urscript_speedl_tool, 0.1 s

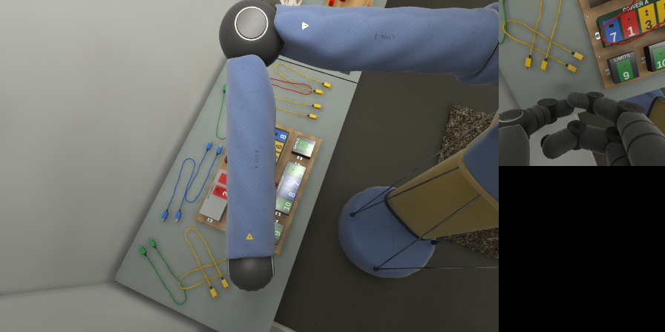R -28 946 -2, -1 100 0, 71 1 71, 0, tips 0 -22 167, 15 -10 161, -15 -26 118. Base. Camera 2005, -5 95 32, 100 5 0

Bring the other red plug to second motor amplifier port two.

speedl(in_tool([0.134, 0.111, 0.038, -0.02, 0.00, -0.08]), a=5)
rq_move(255)
set_thumb([0.000, 0.000, 0.000])
set_index([0.000, 0.000, 0.000])
set_middle([0.000, 0.000, 0.000])
set_base([0.000, 0.000, 0.00])
